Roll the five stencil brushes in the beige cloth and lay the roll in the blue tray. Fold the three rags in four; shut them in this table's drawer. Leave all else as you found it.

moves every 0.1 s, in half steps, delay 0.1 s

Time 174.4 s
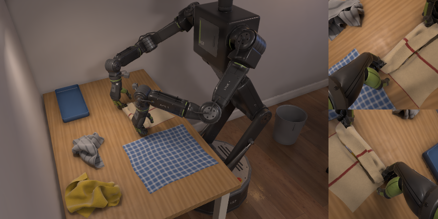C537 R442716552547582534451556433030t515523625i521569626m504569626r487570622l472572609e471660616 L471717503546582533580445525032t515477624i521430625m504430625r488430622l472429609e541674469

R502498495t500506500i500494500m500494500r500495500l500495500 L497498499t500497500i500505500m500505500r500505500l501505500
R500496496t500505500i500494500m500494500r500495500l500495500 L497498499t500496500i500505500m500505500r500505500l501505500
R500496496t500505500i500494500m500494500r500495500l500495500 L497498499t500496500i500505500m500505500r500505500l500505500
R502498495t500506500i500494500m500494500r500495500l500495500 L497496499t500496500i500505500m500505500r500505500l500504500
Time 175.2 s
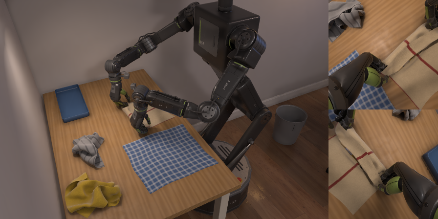C537 R442716550547582534451556433001t515537625i521553626m504553626r487557622l472559609e471660614 L469717503546582533580445525010t515468624i521443626m504444626r488444622l472441609e539673469

R502498495t500505500i500494499m500494500r500495500l501494500 L497498499t500496500i500505500m500506500r500506500l500504500
R501498497t500505500i500495499m500495500r500495500l500494500 Lt500496500i500506500m500506500r500506500l500504500
Rt500506500r500495500l500495500 Lt500495500i500506499m500506499r500505500l500504500
Ri500498499m500498499r500495500l500496500 Lt499495500i500506498l500505500
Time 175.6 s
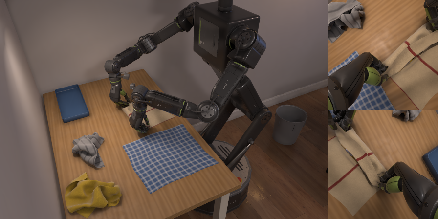C537 R441716549547582534451556433000t515538626i521550626m504548626r487552622l472552609e471660613 L468717502546582533580445525000t516464624i521448626m504450626r487451622l472446609e539673469

Rt501517494i499491497m501495498r500496500 Lt499495500i500505499l500505500
Rt503529487i498484493m501492495 Lt500494500
Rt505537481i497479490m501489494 Lt500493499m500501500
Rt505535481m501490494 Li499501499
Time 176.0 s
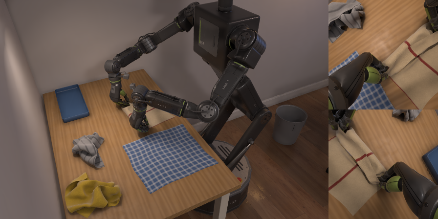C537 R441716549547582534451556433000t514542625i521551626m504547626r487547622l472549609e471660613 L468717502546582533580445525000t515462626i522449626m504452625r488453622l472451609e539673469

Lt502483494i499508497m500504498
Lt503472487i498515493m501508496
Lt505464481i498521490m501510494
Li497520491
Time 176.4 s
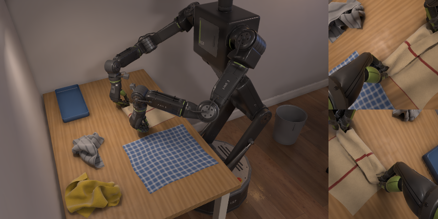C537 R441716549547582534451556433000t516542625i522550626m506548626r487547622l472549609e471660613 L468717502546582533580445525000t515459625i523449626m504453625r488453622l472451609e539673469

hold
hold
Li498522490m497511494
hold
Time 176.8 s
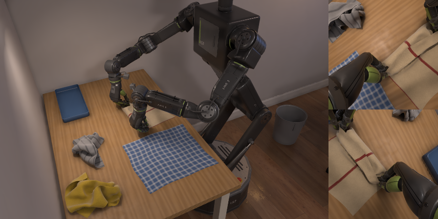C537 R441716549547582534451556433000t515542625i522550626m506548626r487547622l472549609e471660613 L468717502546582533580445525000t515458624i521448626m508451626r488453622l472451609e539673469

L503498501
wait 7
R503490501496500506500 L504490500496500506500
R505482502492500512500 L507482502492498512500
R507478506488500518500 L511478502489498515500
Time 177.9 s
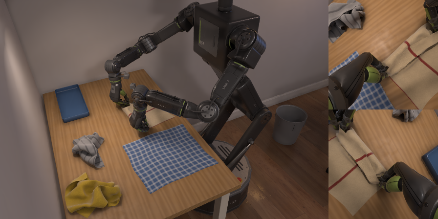C537 R441715549544584532449553432000t516542625i522550626m506548626r487547622l472549609e472660616 L468716503544584532581448527000t515458624i521448626m508450627r488453622l472451609e540673468

R509476507486500518500 L512476504486500518500
R507476508486498520500 L512478504484500519500
R508478505486500520500e510494543 L513480506486500518500
R508482505486500518500 L513482506488500518500
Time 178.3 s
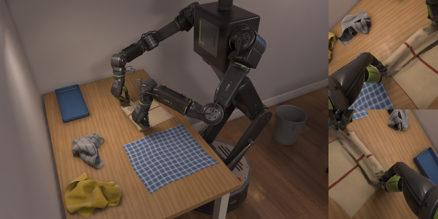C537 R442712550534591525444540427000t516542625i522550626m506548626r487547622l472549609e474660624 L470712503533591524586460531000t515458624i521448626m508450626r488453622l472451609e543675467

R512484508486500518500 L513484506488500518500
R513486510488500518500 L516486507486500518500
R513486510488500518500 L516486507486500518500
R513488510488500518500 L518488508488500518500
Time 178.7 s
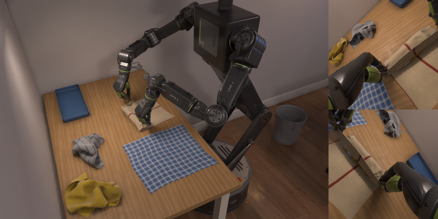C537 R443709551520597515439525424000t516542625i522550626m506548626r487547622l472549609e477659633 L472709504520597515591476534000t514458624i521448626m508450626r488453622l472451609e548676465

R515490511488500518500 L518492508488500518500
R517494511488500518500 L516496509487500516500
R518498512488500518500 L517500511485500517500
R518502512486498518500 L519502510486500518500
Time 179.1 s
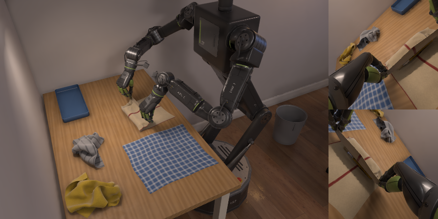C537 R446707553507600506437509423000t516542625i522551626m506548626r487547622l472549609e482659642 L474708506507600506593491535000t514458624i521448626m508450626r488453622l472451609e552678465

R518506512486498518500 L521506511486500518500
R520508514488500518500 L520510512488500518500
R520510512488500518500 L519510510488498518500e520508501
R516512509488500518500 L516512509488498518500
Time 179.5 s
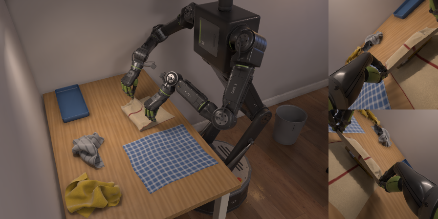C537 R449709556493600494438491422000t516542625i522551626m506548626r487547622l472549609e491659652 L478709509492600495593509535000t515458624i521448626m508451626r488453622l472451609e558681465

R512514508488500518500 L511512506486500518500
R508516505488500518500 L510516503485500517500
R508518503486500520500t504533482 L507520502488500518500
R508522503488500520500 L507522502488500518500
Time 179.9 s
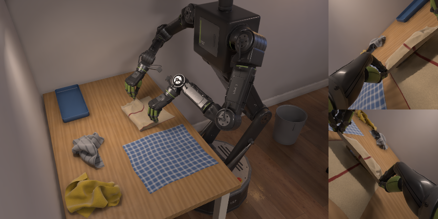C537 R451712557480597485440475424000t516542624i522551626m506548626r487547622l472549609e498662656 L480712510479597485591525534000t515458624i521448626m508450627r488453622l472451609e562683466

R507524502488500518500 L507522502488500518500
R504520500491500514500 L504520500491500514500
R505514502493500509500 L504516499493500509500
R503508501496500506500 L504508499496500506500
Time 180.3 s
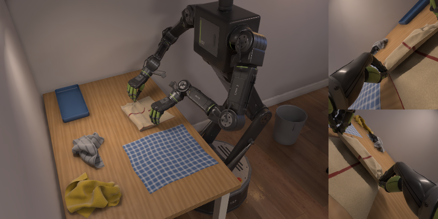C537 R451716557469593478443463427000t516542624i522551626m506548626r487547622l472549609e505666657 L480717510469593478588536532000t515458624i521448626m508451626r488453622l472451609e564685467

hold
hold
hold
hold
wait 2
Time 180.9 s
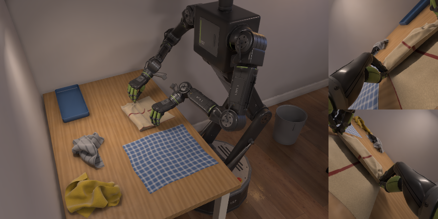C537 R451717557467591476444461427000t516543624i522551626m506548626r487547622l472549609e508668657 L480718510467591476587539531000t514458624i521448626m508450627r488453622l472451609e565685468

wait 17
R497486497503500497500 L496488495501500497500
R493474492504500494500 L492476490504500494500
R487466488507500491500 L487468490507500491500
R484464487509500490500 L484466487506500489500e473484487
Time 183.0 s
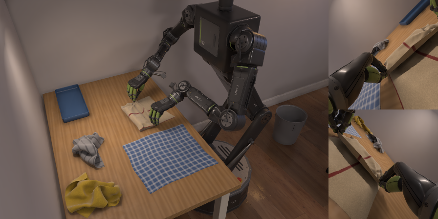C537 R450715557469592477443463427000t516543624i522551626m506548626r487547622l472549609e504666656 L479716509469592478587537531000t514458624i521448626m508450627r488453622l472451609e564684467

R482466486508500488500 L483466485508500488500
R483470485508500488500 L483470483508500488500
R481472484508500488500 L481474484508500488500
R478474483508500488500 L479472485510500487500
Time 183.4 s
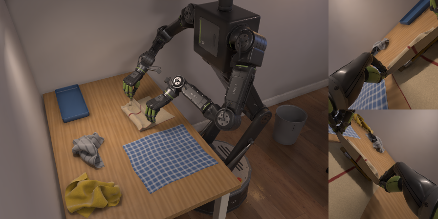C537 R446708553478596484440474424000t516543624i522551626m506547626r487547622l472549609e493661652 L475709506478596483590526534000t514458624i521448626m508450627r488453622l472451609e557680464

R478476481510500487500 L478474483510500487500
R477476479510500487500 L476476482510500487500t505468483
R474480478509500486500 L475482480510500487500
R474484478508500486500 L475486480510500487500
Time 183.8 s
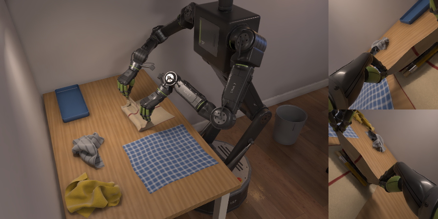C537 R441704550487599491438485423000t516543624i522551626m506547626r487547622l472549609e485660645 L470704503488599490592515535000t514458624i521448626m508450627r488453622l472451609e552677463

R474490478508500488500 L472490479509500490500
R473494476507500491500 L472494477509500490500e477482490
R471498475507500491500 L470500477507500491500
R471500475507500491500 L470500477508500493500
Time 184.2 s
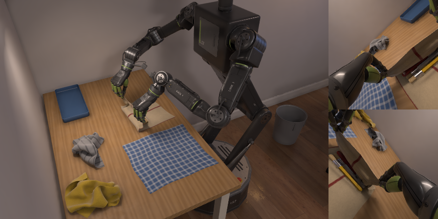C537 R435703545496600497437495422000t516543624i522551626m506547626r487547622l472549609e478660636 L463703498496600497593505536000t514458624i521448626m508450627r488453622l472451609e547674462

R480502482 L480502486505502496500
R493506494 L493506492
R511510506496500506500e510502515 L510512505494500507500
R521514515491502514500e525506535 L524516512490498513500
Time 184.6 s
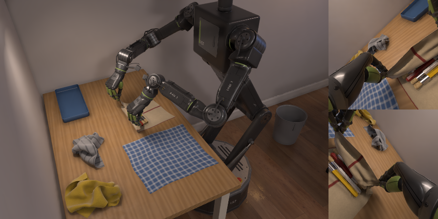C537 R431704542499600499437499422000t516543624i522551626m506547626r487547622l472549609e477660633 L459704496499600499593501536000t514457624i521448626m508450627r488453622l472451609e546673462

R530518523486500520500 L531520520486500518500
R533520524485500521500 L534520521485500521500
R530518523485500521500 L531518520485500521500
R527516520486500520500 L528516517486500518500
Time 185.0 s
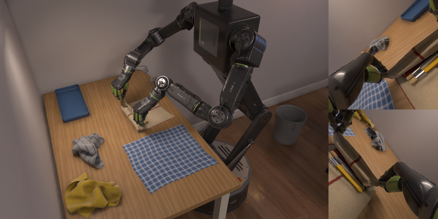C537 R437708546485598489438482423000t516543624i522552626m506547626r487547622l472549609e486663644 L465709500485598489592518535000t514457624i521448626m508450627r488453622l472451609e554678463

R526514518488500518500 L525514516486500518500
R525512516488500518500 L525514514486498518500
R523512515486500520500 L525512514486500518500
R523514515486500520500 L525512514486500520500
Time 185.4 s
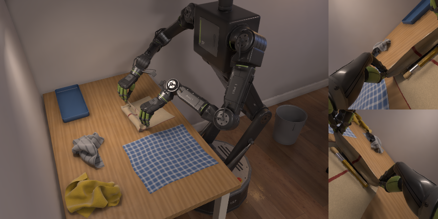C537 R441711549474595481441469426000t516543624i522552626m506547626r487547622l472549609e494665649 L469712502474594480589532533000t514457624i521448626m508450627r488453622l472451609e559681465

R523516515486498520500 L524516512485500521500
R523516515485498521500 L521520511484500519500e519512510
R520518514486500520500 L520518512486500518500e514510508
R515516511489500517500 L516514509489500517500
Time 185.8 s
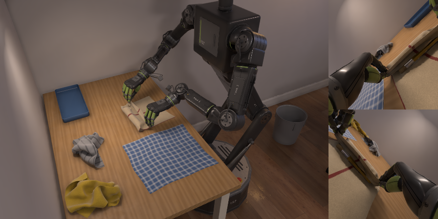C537 R445714552460587471448452430000t516543624i522552626m506547626r487547622l472549609e507671653 L474715505460587471583548528000t514457624i521448626m508449627r488453622l472451609e564684467

R508508505 L510508505493500509500
hold
hold
hold
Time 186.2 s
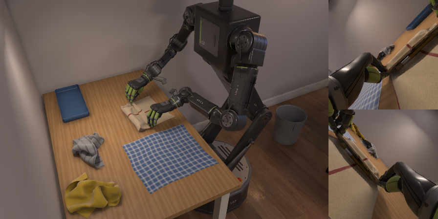C537 R447716554454582467451445432000t516543624i522552626m506547626r487547622l472549609e516676652 L475717507454582466579556525000t514456624i521448626m508448628r488453622l472451609e566686469

hold
hold
hold
hold
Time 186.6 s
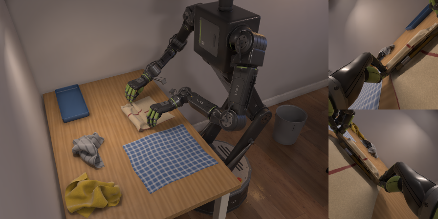C537 R447716554454582467451445432000t516543624i522552626m506547626r487547622l472549609e516676652 L475717507454582466579555525000t514456623i521448626m508448628r488453622l472451609e566686469

hold
hold
hold
R504498500 L504498500
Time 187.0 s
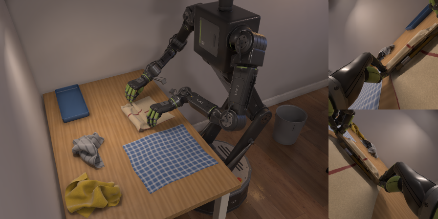C537 R447716554454582467451445432000t516543624i522552626m506547625r487547622l472549609e516676652 L475717507454582466579555525000t513456623i521448626m509448628r488453622l472451609e566686469

R507498502t502521489i498486494m499496497r500506501l499505501 L507496502t504480490i498512494m496509494r499495500l499495501
R508496503t500498498i499504499m498512500r500513501l498513501 L508496503t502502498i500495499m496494497r499487501l498486502
R510496503t499479500i499514499m498520500r500522501l499526500 L508496503t502521501i500481499m498481499r499478501l499479501
R510496503t498475501i499520499m498524500r500523501l500518500 L508498503t503526502i501481500m499481498r500479500l501479499
